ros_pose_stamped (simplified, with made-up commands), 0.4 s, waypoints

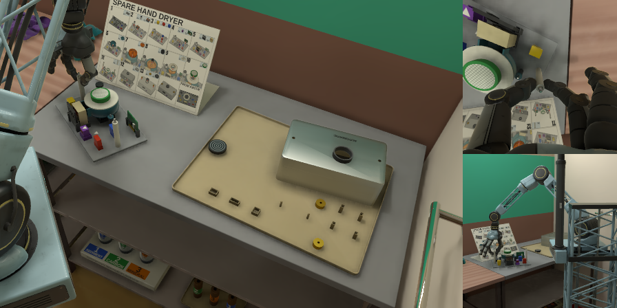R 350 631 949, -3 4 -100, -50 87 5, 10, tips 0 -18 175, 30 94 176, 0 16 177, -30 96 176. Base. Camera 196 -561 1823, 37 59 -72, 89 -44 9
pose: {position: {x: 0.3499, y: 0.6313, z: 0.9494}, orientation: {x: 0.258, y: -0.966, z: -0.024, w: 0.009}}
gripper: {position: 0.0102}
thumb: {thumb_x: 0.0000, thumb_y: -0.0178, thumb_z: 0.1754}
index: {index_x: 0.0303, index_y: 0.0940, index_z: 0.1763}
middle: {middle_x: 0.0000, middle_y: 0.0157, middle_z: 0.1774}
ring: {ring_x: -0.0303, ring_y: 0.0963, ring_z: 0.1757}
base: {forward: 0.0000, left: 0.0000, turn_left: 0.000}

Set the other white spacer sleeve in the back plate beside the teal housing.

pose: {position: {x: 0.3500, y: 0.6305, z: 0.9492}, orientation: {x: 0.258, y: -0.966, z: -0.024, w: 0.008}}
gripper: {position: 0.0133}
thumb: {thumb_x: 0.0000, thumb_y: -0.0188, thumb_z: 0.1753}
index: {index_x: 0.0303, index_y: 0.0941, index_z: 0.1762}
middle: {middle_x: 0.0000, middle_y: 0.0178, middle_z: 0.1778}
ring: {ring_x: -0.0303, ring_y: 0.0945, ring_z: 0.1768}
base: {forward: 0.0001, left: 0.0000, turn_left: 0.000}
